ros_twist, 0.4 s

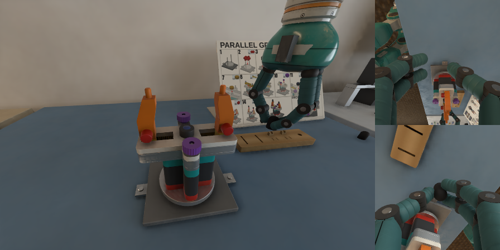R 398 -214 128, -1 -1 -100, -88 -47 1, 7, tips 0 -12 145, 12 13 146, -12 13 146. L 343 253 224, 0 -31 -95, 100 -7 2, 26, tips 0 22 145, 12 -21 146, -12 -21 146. Base. Head -9 30. Camera 197 -15 249, 85 -14 -51, -16 -99 0

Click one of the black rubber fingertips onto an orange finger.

right_twist: {linear: {x: -0.018, y: 0.099, z: 0.192}, angular: {x: 0.02, y: 0.05, z: 0.46}}
right_gripper: {position: 0.000}
right_thumb: {thumb_x: 0.000, thumb_y: 0.007, thumb_z: -0.004}
right_index: {index_x: 0.000, index_y: -0.006, index_z: -0.001}
right_middle: {middle_x: 0.000, middle_y: -0.006, middle_z: -0.002}
left_twist: {linear: {x: 0.000, y: 0.000, z: 0.000}, angular: {x: 0.00, y: 0.00, z: 0.00}}
left_gripper: {position: 0.025}
left_thumb: {thumb_x: 0.000, thumb_y: 0.000, thumb_z: 0.000}
left_index: {index_x: 0.000, index_y: 0.000, index_z: 0.000}
left_middle: {middle_x: 0.000, middle_y: 0.000, middle_z: 0.000}
cmd_vel: {linear: {x: 0.000, y: 0.000}, angular: {z: 0.000}}
head: {pan: 0.00, tilt: 0.00}
